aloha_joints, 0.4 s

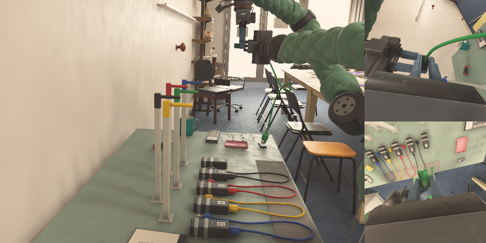R joints 32 133 -4 117 140 -101 57, 380 -516 486, -3 2 -100, -62 -78 0, 23. L joints 117 -2 -84 108 1 -9 25, 367 -501 485, -21 -98 0, 0 0 -100, 17. Torso joints 467. Camera 1237 465 525, -51 -82 -25, -85 52 2
[2.037, -0.034, -1.463, 1.888, 0.026, -0.164, 0.445, 0.16, 0.555, 2.325, -0.061, 2.050, 2.448, -1.759, 0.988, 0.21, 0.467]

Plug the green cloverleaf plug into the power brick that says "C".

[2.038, -0.033, -1.463, 1.889, 0.027, -0.166, 0.446, 0.00, 0.555, 2.325, -0.062, 2.050, 2.448, -1.760, 0.987, 0.00, 0.467]
